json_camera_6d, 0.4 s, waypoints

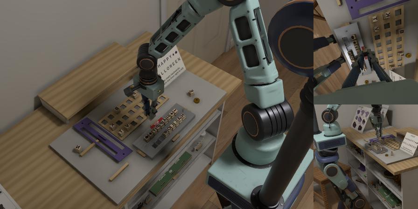R -26 30 1273, 1 65 76, -75 -50 43, 15. Base. Camera 1095, -2 -66 -76
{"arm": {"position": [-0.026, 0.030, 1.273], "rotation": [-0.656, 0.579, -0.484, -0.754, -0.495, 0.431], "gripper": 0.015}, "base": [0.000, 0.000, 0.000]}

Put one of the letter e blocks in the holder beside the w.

{"arm": {"position": [0.015, 0.079, 1.239], "rotation": [-0.656, 0.580, -0.483, -0.755, -0.491, 0.435], "gripper": 0.008}, "base": [0.000, 0.000, 0.000]}
